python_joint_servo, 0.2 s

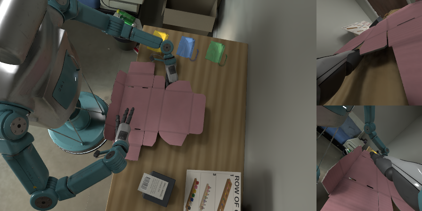R joints 28 43 -29 112 87 -69 -50, 402 -139 872, 2 24 -97, 8 97 24, 30, tips 57 103 75, 27 143 97, 4 153 103. L joints 43 21 -27 57 82 -57 -71, 592 156 771, 14 -27 -95, -44 84 -31, 30, tips 55 -104 75, 27 -144 96, 4 -154 102. Torso joints 293. Base. Camera 501 -336 1919, 3 31 -95, 99 15 8
right.servo_j([0.493, 0.757, -0.508, 1.958, 1.516, -1.212, -0.872])
right.gripper.move(0.030)
right.move_thumb(0.057, 0.103, 0.075)
right.move_index(0.027, 0.143, 0.097)
right.move_middle(0.004, 0.153, 0.103)
left.servo_j([0.757, 0.359, -0.463, 0.997, 1.434, -1.000, -1.236])
left.gripper.move(0.030)
left.move_thumb(0.055, -0.104, 0.075)
left.move_index(0.027, -0.144, 0.096)
left.move_middle(0.004, -0.154, 0.102)
torso.move(0.293)
base.move(0.000, 0.000, 0.000)

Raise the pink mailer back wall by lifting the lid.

right.servo_j([0.435, 0.724, -0.537, 1.862, 1.491, -1.159, -0.992])
right.move_thumb(0.055, 0.103, 0.075)
right.move_index(0.027, 0.144, 0.097)
right.move_middle(0.004, 0.154, 0.102)
left.move_thumb(0.056, -0.104, 0.075)
left.move_index(0.026, -0.143, 0.098)
